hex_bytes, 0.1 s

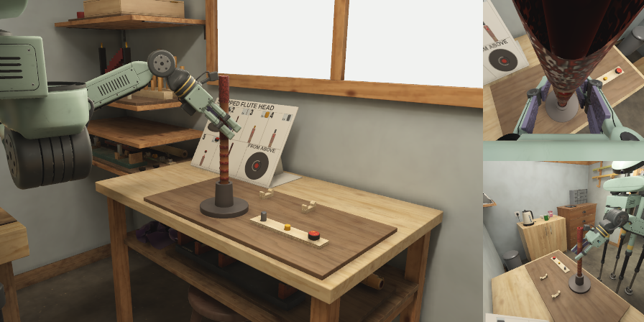R -34 202 1130, 69 70 18, 27 -2 -96, 46. Base. Camera 1190, 0 25 97, 100 0 0

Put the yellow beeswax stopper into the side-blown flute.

7E47FC7E38008008009AE800800800
